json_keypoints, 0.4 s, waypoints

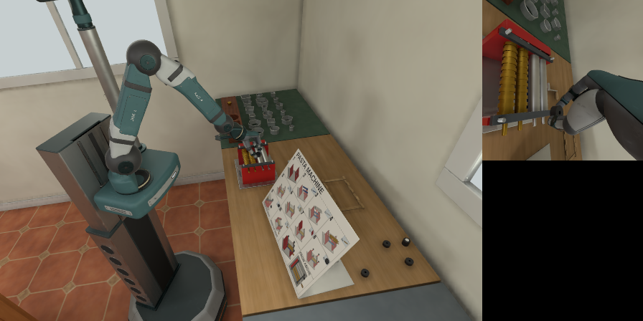R 428 354 174, 38 -10 -92, 32 95 3, 9, tips 17 30 125, 17 62 126, 6 45 62. Base. Camera 695 -523 865, -29 73 -62, 95 31 -8
{"arm": {"points": [382.3, 366.1, 283.8, 423.5, 341.0, 173.1, 432.7, 368.0, 174.0], "thumb": [17.3, 29.8, 124.5], "index": [17.2, 61.9, 125.9], "middle": [6.3, 44.7, 62.4]}, "base": [0.0, 0.0, 0.000]}

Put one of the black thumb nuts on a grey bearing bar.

{"arm": {"points": [371.3, 457.0, 272.7, 416.1, 442.3, 161.9, 420.1, 461.9, 162.8], "thumb": [20.1, 50.9, 117.5], "index": [19.2, 41.5, 118.4], "middle": [6.3, 44.8, 62.4]}}
